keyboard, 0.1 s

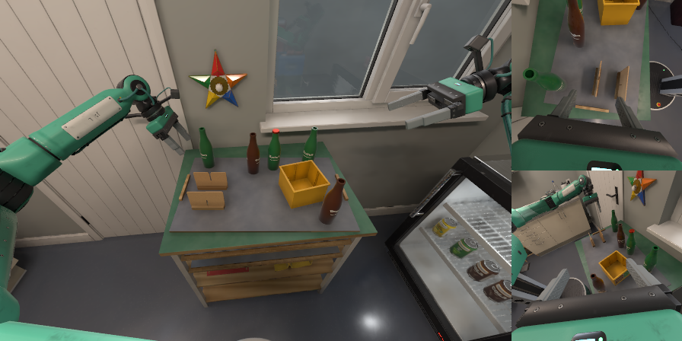R 359 231 454, -86 49 12, 19 10 98, 110. L -249 403 571, 47 88 -1, 0 -1 -100, 75. Camera 629, 0 68 73, 100 0 0

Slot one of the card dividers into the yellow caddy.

L> d10 f20 s1 x23
